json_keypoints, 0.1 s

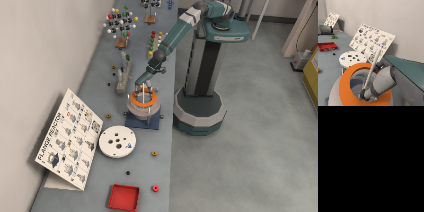R 644 -542 168, 43 9 -90, 27 -96 3, 47, tips 17 5 127, 16 90 128, 6 44 74. Base. Camera 1614 -550 1173, -66 7 -74, 4 100 5
{"arm": {"points": [592.4, -552.9, 276.2, 634.7, -509.5, 167.3, 652.6, -574.1, 169.2], "thumb": [16.8, 4.9, 126.6], "index": [15.6, 90.2, 127.5], "middle": [6.5, 43.7, 74.2]}, "base": [0.0, 0.0, 0.000]}

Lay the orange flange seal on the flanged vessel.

{"arm": {"points": [593.4, -553.5, 261.1, 628.4, -486.2, 151.5, 659.4, -597.9, 154.2], "thumb": [16.9, -40.2, 107.2], "index": [14.9, 132.6, 106.3], "middle": [6.5, 43.7, 74.3]}}
